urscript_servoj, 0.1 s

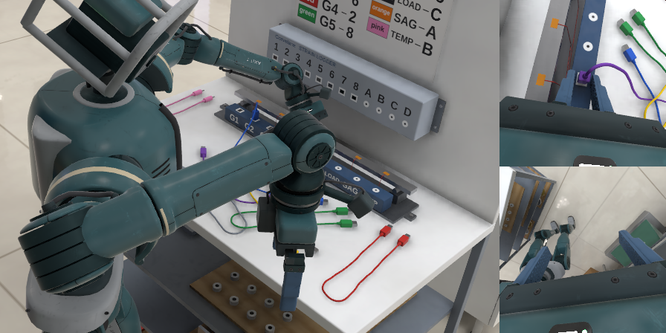R joints 7 123 20 109 -49 102 -153, 312 -365 411, 0 0 -100, 0 -100 0, 110. L joints 62 73 -81 67 -48 53 -76, 517 473 63, 44 -49 -76, -74 -67 0, 26. Torso joints 485. Base. Camera 171 -1109 1090, 9 82 -56, 100 -5 8
servoj([0.1295, 2.1419, 0.3468, 1.9055, -0.8590, 1.7785, -2.6649]) # right
rq_move(0) # right
servoj([1.0753, 1.2767, -1.4061, 1.1661, -0.8356, 0.9204, -1.3307]) # left
rq_move(195) # left
set_torso([0.485])
set_base([0.000, 0.000, 0.0000])

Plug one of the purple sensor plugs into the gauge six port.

servoj([0.1271, 2.1435, 0.3479, 1.9048, -0.8585, 1.7775, -2.6651]) # right
servoj([1.0779, 1.2777, -1.4062, 1.1676, -0.8395, 0.9216, -1.3265]) # left
set_base([0.000, 0.000, 0.0003])
